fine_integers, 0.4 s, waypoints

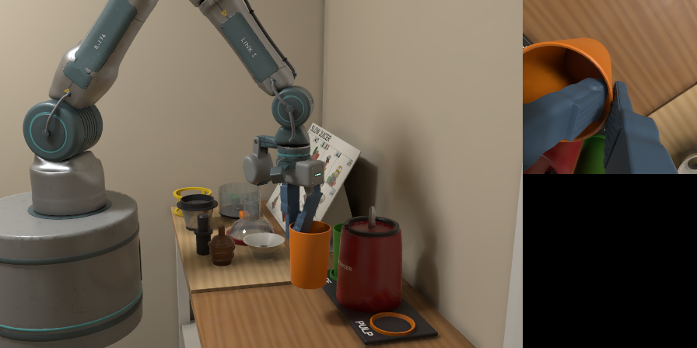R 388 -340 182, 0 -4 -100, -26 97 -4, 4. Camera -261 -1336 610, 48 84 -25, 87 -50 0
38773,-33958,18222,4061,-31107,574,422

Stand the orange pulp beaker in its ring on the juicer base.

41672,-41242,18380,11235,-29486,656,0
